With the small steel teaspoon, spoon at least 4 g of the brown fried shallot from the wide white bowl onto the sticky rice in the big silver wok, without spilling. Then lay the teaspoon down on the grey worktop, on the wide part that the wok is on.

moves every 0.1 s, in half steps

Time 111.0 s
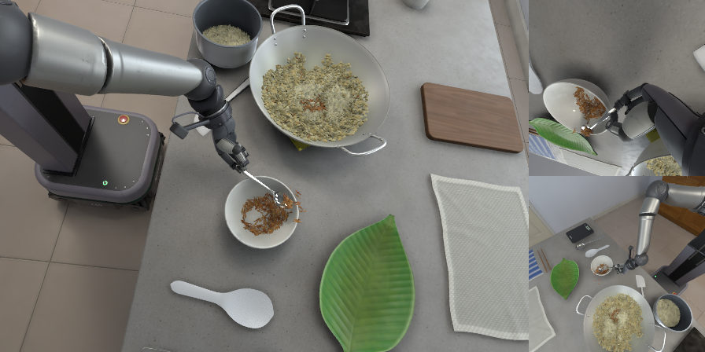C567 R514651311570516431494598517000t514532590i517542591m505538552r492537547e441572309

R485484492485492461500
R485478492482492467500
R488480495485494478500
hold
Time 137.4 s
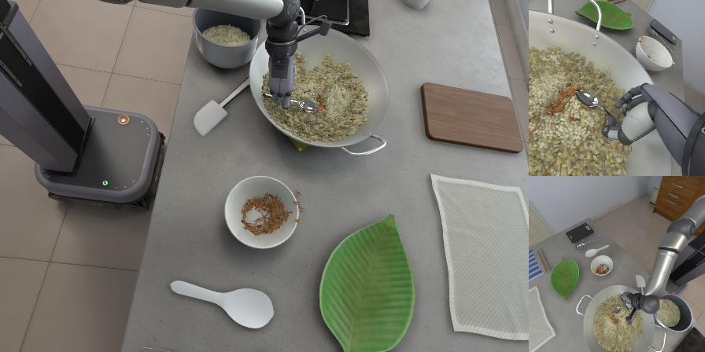C567 R539654361533593516486522403011t515523591i515556592m506537562r492534555e460583355

hold
hold
hold
hold
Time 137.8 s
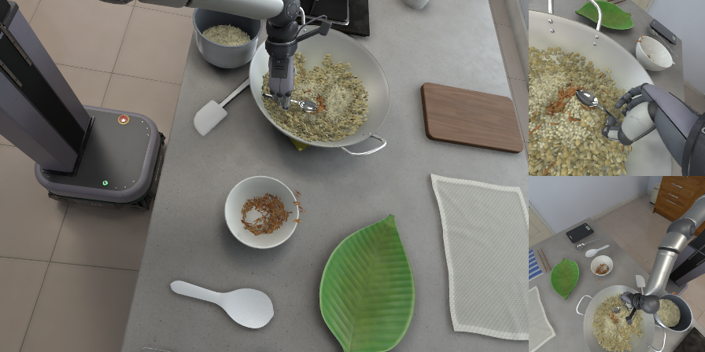C567 R539654361533593516486522403011t515523591i515556592m506537562r492534555e460583355

hold
hold
hold
hold
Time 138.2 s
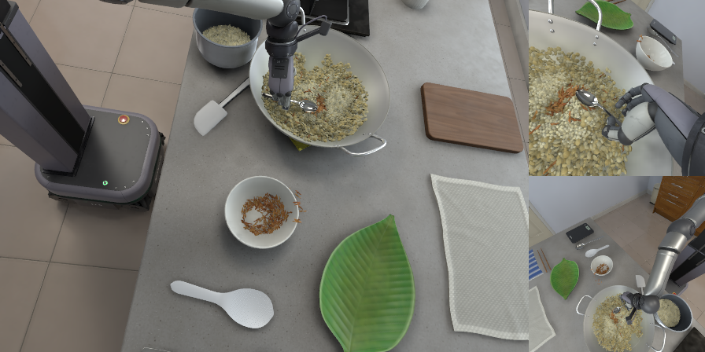C567 R539654361533593516486522403011t515523591i515556592m506537562r492534555e460583355

hold
hold
hold
hold
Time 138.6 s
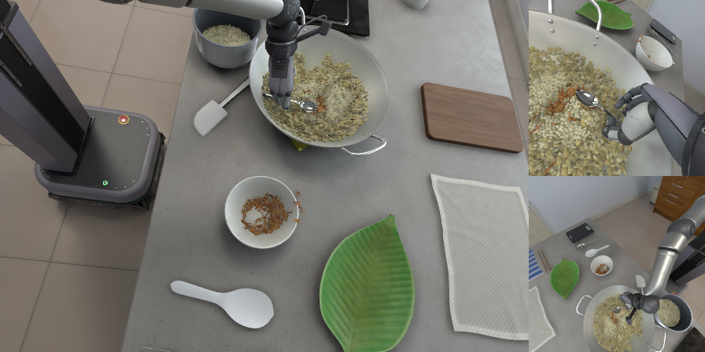C567 R539654361533593516486522403011t515523591i515556592m506537562r492534555e460583355

hold
hold
hold
hold
